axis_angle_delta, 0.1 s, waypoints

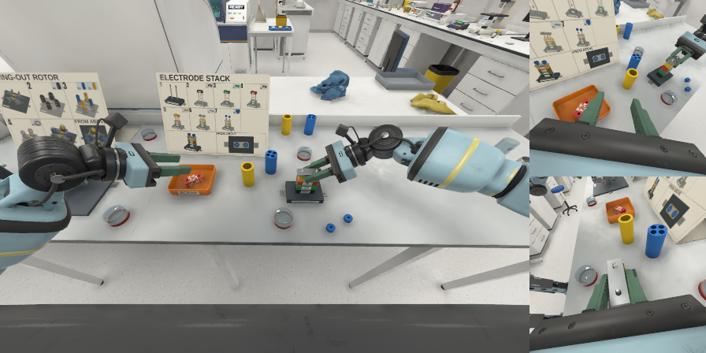R 532 -132 102, 1 81 -58, 100 -2 0, 29. L 496 218 180, 57 -59 -57, -72 -70 0, 48. Base. Head 0 49. Camera 173 0 499, 66 0 -75, 0 -100 0

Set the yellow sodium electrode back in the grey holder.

right position: 0.0 0.0 -0.3; rotation: 0.79 -0.60 -0.13 0.6; gripper: 0.0
left position: 0.0 0.1 0.0
base: 0.0 0.0 0.0
head: -0.2 -0.2
